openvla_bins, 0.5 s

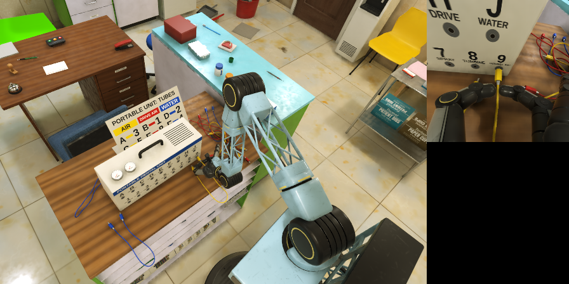R -64 111 1491, -52 -18 83, 76 -54 36, 4, tips 0 -15 157, 30 123 158, 0 12 159, -30 124 157. Base. Camera 1303, 9 -59 -80

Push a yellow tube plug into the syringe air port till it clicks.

122 121 132 128 128 128 0 128 133 128 128 128 128 128 126 129 128 128 128 128 128 128
